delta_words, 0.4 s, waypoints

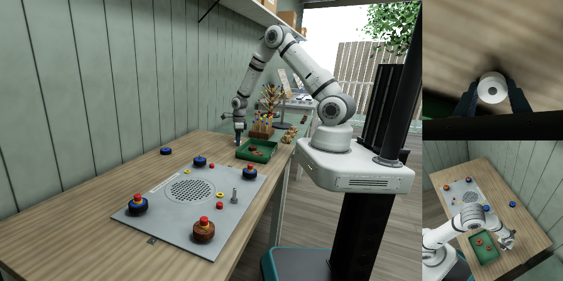R 159 437 1262, 1 100 0, 3 0 100, 43. Base. Camera 448, 1 32 95, 100 -2 0

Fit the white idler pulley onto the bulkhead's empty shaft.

R up 20 near 7 tipaway 0 close 13 B500500500
